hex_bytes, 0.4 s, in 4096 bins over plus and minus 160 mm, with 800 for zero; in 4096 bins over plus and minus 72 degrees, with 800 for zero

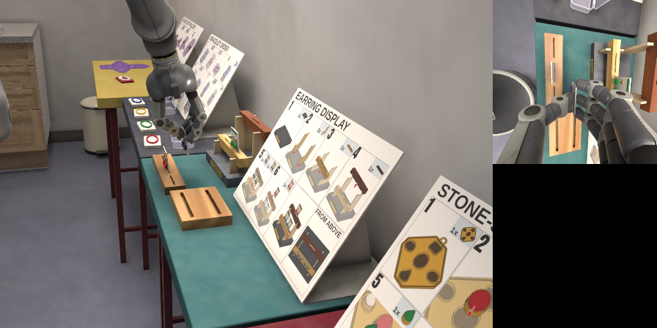R -138 393 1149, 17 95 26, 93 -25 27, 0, tips 0 -12 175, 30 10 177, 0 10 178, -30 8 178. Base. Camera 1338, 1 38 92, 100 -4 0

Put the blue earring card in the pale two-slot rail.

A5BBF68708118007EAFFF800800800800800800800800800800800800800800800
